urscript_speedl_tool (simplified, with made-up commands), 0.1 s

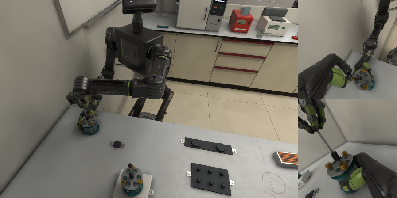R -335 787 600, 44 37 -82, -85 -12 -51, 71, tips 15 11 124, 21 104 125, 4 91 126, -13 93 122, -27 93 108. L -336 618 602, -1 100 -1, 76 0 -66, 5, tips 16 -35 124, 24 -54 126, 5 -56 125, -10 -43 56, -22 -42 51. Base. Camera 824, 1 69 73, 100 -1 0

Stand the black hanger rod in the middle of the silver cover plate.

right: speedl(in_tool([0.000, 0.000, 0.000, 0.00, 0.00, 0.00]), a=5)
right: rq_move(105)
right: set_thumb([0.000, 0.000, 0.000])
right: set_index([0.000, 0.000, 0.000])
right: set_middle([0.000, 0.000, 0.000])
right: set_ring([0.000, 0.000, 0.000])
right: set_little([0.000, 0.000, 0.000])
left: speedl(in_tool([0.004, 0.002, 0.006, -0.01, -0.01, 2.03]), a=5)
left: rq_move(255)
left: set_thumb([0.000, 0.000, 0.000])
left: set_index([0.000, 0.000, 0.000])
left: set_middle([0.000, 0.000, 0.000])
left: set_ring([0.000, 0.000, 0.000])
left: set_little([0.000, 0.000, 0.000])
set_base([0.000, 0.000, 0.00])
